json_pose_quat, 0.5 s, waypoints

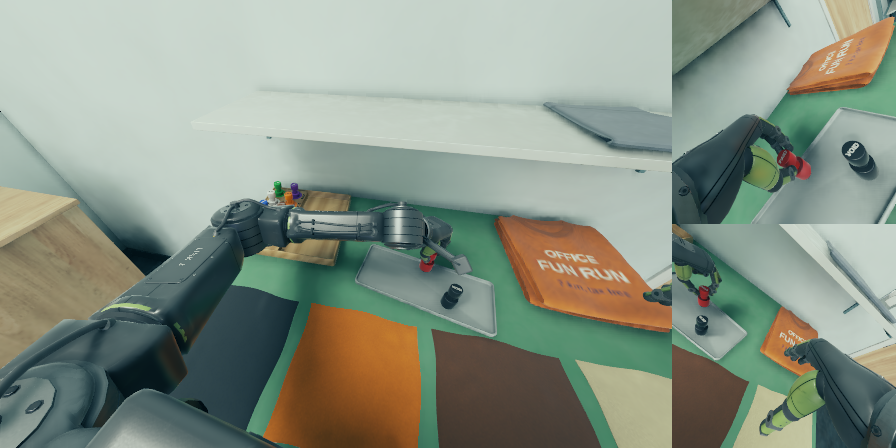R 343 -360 223, 0 0 -100, 100 0 0, 96, tips 15 -12 123, 21 106 124, 4 106 125, -13 107 122, -28 104 102. L 517 -88 89, 21 -13 -97, -82 51 -25, 20, tips 15 -28 124, 24 -61 126, 6 -64 125, -10 -43 56, -22 -42 51. Base. Head 18 42. Camera 101 24 512, 71 23 -67, 31 -95 0
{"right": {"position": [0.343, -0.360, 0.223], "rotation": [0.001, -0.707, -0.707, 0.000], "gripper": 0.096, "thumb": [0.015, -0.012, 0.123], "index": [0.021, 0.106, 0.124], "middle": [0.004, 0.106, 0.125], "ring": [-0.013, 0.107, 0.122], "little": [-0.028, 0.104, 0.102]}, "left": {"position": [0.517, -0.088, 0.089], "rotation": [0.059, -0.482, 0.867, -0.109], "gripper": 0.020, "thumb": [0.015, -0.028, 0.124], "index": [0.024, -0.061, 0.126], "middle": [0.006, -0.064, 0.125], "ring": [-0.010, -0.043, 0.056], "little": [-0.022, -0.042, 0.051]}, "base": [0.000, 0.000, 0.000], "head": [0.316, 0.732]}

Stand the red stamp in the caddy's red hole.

{"left": {"position": [0.499, 0.106, 0.102], "rotation": [0.072, -0.604, 0.788, -0.099], "gripper": 0.005, "thumb": [0.017, -0.042, 0.121], "index": [0.023, -0.054, 0.123], "middle": [0.006, -0.057, 0.123], "little": [-0.021, -0.041, 0.051]}}
